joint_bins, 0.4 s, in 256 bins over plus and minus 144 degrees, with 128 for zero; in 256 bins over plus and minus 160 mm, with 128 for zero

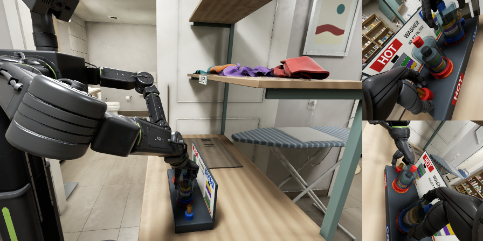R joints 81 58 -112 107 58 -30 28, 499 -200 116, -2 -1 -100, 79 61 -2, 64, tips 13 1 105, 20 78 106, 5 77 106, -8 34 48, -18 35 43. L joints 86 14 -131 91 30 -33 91, 516 -6 55, 0 0 -100, -85 53 0, 33, tips 13 -15 104, 21 -61 105, 6 -61 105, -8 -35 48, -19 -34 44. Torso joints 808. Base. Camera 366 -722 493, 21 94 -27, 98 -21 2

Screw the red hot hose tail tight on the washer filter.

122 125 138 115 167 113 67 216 127 129 128 128 126 128 128 127 127 127 128 133 128 127 130 121 124 137 125 133 105 142 132 127 126 128 128 128 128 128 128 128 128 128 131 129 130 130 129 128 128 128
